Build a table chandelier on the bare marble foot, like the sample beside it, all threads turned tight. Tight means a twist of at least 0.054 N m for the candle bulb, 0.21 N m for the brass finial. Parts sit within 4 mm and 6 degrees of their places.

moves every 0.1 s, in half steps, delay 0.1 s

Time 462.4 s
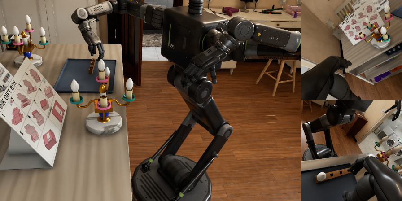C532 R438660619500600500579500438052t515513624i524580625m506580625r490540566l479539560e469604685 L551617473499600500597501522096t515512623i521394624m504394625r487393622l472396602e651586486

R544550540500462500500
R541554537500466500500
R529550527501474498500
R518542516501484498500
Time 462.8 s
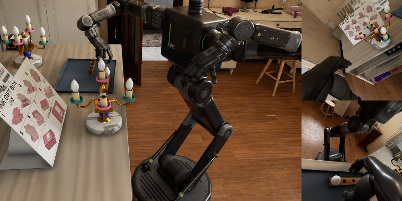C532 R447670627500600499592500460052t515513624i524580625m506580625r490540566l479539560e472605687 L551617473499600500597501522096t515512623i521394624m504394625r487393622l472396602e651586486

R507524504
hold
hold
hold
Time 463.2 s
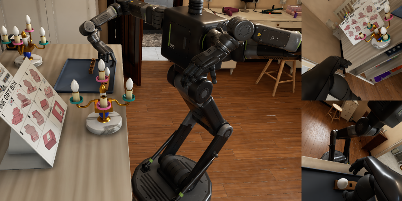C532 R449675628501600500593499464052t515513624i524580625m506580625r490540566l479539560e472605687 L551617473499600500597501522096t515512623i521394624m504394625r487393622l472396602e651586486

hold
hold
R497498497
R497498495
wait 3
